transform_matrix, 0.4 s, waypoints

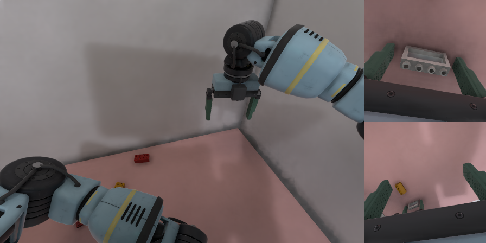R 588 -153 314, 0 0 -100, 0 -100 0, 110. L 278 -15 23, -1 0 -100, 25 -97 0, 90. Base. Camera 174 -3 634, 77 -3 -63, -3 -100 0
right matrix: 1.000 -0.001 -0.005 0.588 -0.001 -1.000 -0.001 -0.153 -0.005 0.001 -1.000 0.314; gripper: 0.110
left matrix: 0.969 0.248 -0.009 0.278 0.248 -0.969 -0.001 -0.015 -0.009 -0.001 -1.000 0.023; gripper: 0.090
base: 0.000 0.000 0.000

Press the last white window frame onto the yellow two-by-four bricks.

right matrix: 1.000 0.000 -0.005 0.588 0.000 -1.000 -0.001 -0.153 -0.005 0.001 -1.000 0.315
left gripper: 0.053
